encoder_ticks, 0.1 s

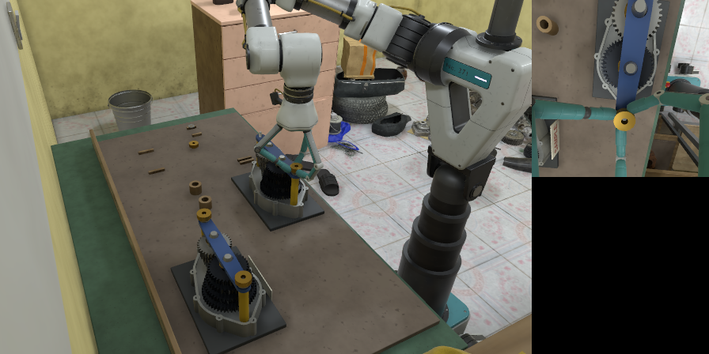R joints 122 44 -115 115 -74 78 92, 427 -118 971, -1 0 -100, -89 45 1, 19, tips 0 -12 164, 19 6 166, -13 9 164. Torso joints 314. Base. Camera 912 560 1563, -42 -70 -57, -86 51 1
3432,2543,745,3357,1211,2935,3097,19,0,-12,164,19,6,166,-13,9,164,314,0,0,2048

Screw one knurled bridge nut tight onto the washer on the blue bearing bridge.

3436,2543,746,3365,1209,2935,3106,4,0,9,150,-16,-6,144,12,-4,148,314,0,0,2048
